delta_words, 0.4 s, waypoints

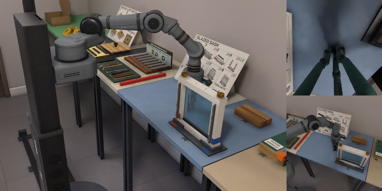R 250 752 1362, -1 100 0, 3 0 -100, 19. Base. Camera 769, 1 45 89, 100 -1 0

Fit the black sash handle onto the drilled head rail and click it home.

R right 7 up 128 near 21 tipaway 5 ccw 16 tipright 15 close 19 B500500500
